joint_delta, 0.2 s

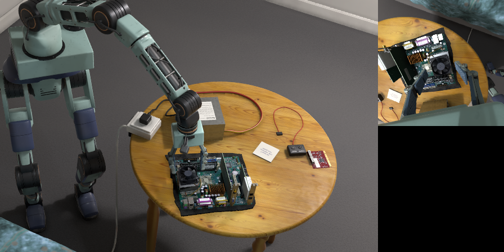R joints -33 61 -3 61 7 54 39, 588 360 113, 2 9 -100, -20 -98 -9, 84. Torso joints 374. Camera 1751 -196 1548, -65 30 -70, 35 93 8

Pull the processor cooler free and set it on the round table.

R499503500500500496499500
